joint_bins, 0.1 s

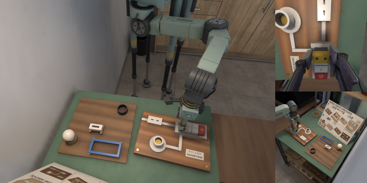R joints -92 100 81 92 79 98 73, 605 379 879, 0 0 -100, -96 -27 0, 39. Torso joints 581. Base. Camera 947 376 1476, -52 -30 -80, -49 87 -1

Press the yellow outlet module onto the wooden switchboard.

128 127 129 128 129 127 128 0 128 128 128 128
